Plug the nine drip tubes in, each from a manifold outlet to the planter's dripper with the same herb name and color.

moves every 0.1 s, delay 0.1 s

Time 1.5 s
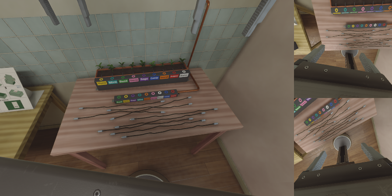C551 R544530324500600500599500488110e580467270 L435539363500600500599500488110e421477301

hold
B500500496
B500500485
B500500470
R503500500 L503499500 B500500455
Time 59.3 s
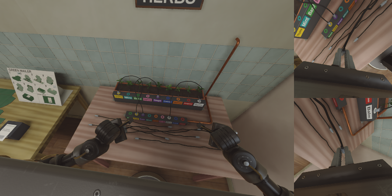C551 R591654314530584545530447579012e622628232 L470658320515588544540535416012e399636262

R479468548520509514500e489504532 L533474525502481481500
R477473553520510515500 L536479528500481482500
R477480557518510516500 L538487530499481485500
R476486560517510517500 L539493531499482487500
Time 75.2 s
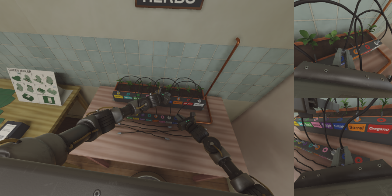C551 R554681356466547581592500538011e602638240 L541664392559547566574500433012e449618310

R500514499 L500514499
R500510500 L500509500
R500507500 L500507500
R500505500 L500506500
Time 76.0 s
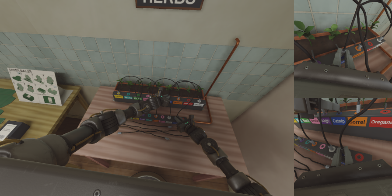C551 R555687356465546582592500539011e600639242 L542671393560546566574500433012e454619310

R502516499495500499500 L498518502497499504500
R503518499 L497519501
R503520499494500498500 L497521502
R503522499 L497523502495500504500
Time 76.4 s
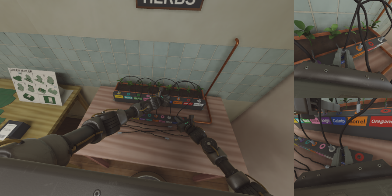C551 R555688357465545582592500539011e600639244 L542671394559545567575500433012e456619311

R503524499 L497525502
R503525499493500498500 L497526502
R503526499 L497527502
R503526499492500497500 L496528502494500505500
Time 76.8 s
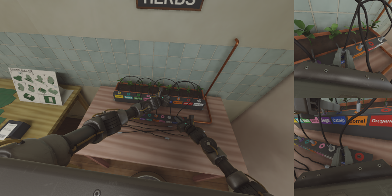C551 R555689358465545582592500539011e600639245 L543672395559545567575500433012e457618311

L496524502
hold
hold
R503518499494500499500 L497518502496500504500
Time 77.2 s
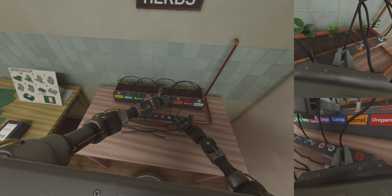C551 R555689358465546582592500539011e600639246 L542673395559546566574500433012e458618311

R502512499496500499500 L498512501497500503500
R501507499498500499500 L499507501499500501500
R501502500500500499500 L499502500500500500500
R500500500500500500500 L500500500
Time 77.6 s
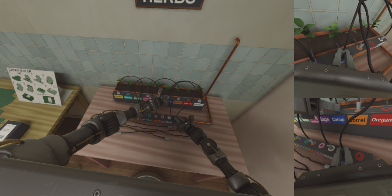C551 R554688356465546582592500539011e599639242 L542672392560545566574500433012e455619308

R500499500501500500500 L500498500500500499500
hold
hold
R500499500500500500515 L500498500501500500518
hold
